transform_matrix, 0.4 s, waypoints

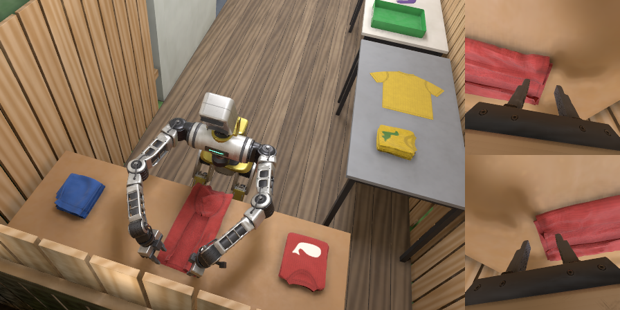R 595 -69 845, 0 37 -93, -100 0 0, 51. L 594 78 845, -1 -38 -93, 100 -1 -1, 50. Base. Camera 1120 318 2322, -61 -15 -78, -32 94 7
right matrix: -0.004 -1.000 -0.004 0.595 -0.928 0.002 0.373 -0.069 -0.373 0.005 -0.928 0.845; gripper: 0.051
left matrix: 0.007 1.000 -0.010 0.594 0.927 -0.010 -0.375 0.078 -0.375 -0.007 -0.927 0.845; gripper: 0.050
base: 0.000 0.000 0.000

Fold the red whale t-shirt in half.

right matrix: -0.002 -0.999 -0.035 0.595 -0.926 -0.011 0.378 -0.069 -0.378 0.033 -0.925 0.799
left matrix: 0.006 0.999 -0.043 0.595 0.925 -0.022 -0.379 0.078 -0.379 -0.037 -0.925 0.800
